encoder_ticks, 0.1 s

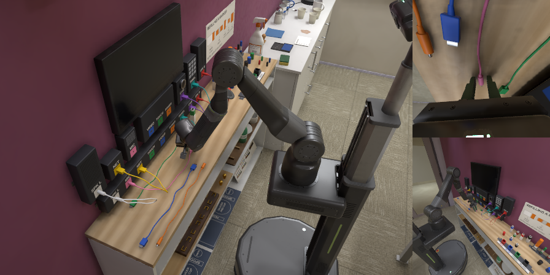R joints -8 53 100 -46 36 130, 549 -74 16, 6 -42 -90, 99 13 0, 25. Torso joints 523. Base. Camera 202 1004 1113, 18 -72 -67, -97 -25 0
1959,2652,3186,1524,2462,3532,25,523,0,0,2048

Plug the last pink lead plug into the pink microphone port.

1958,2654,3183,1528,2465,3533,0,523,0,0,2048
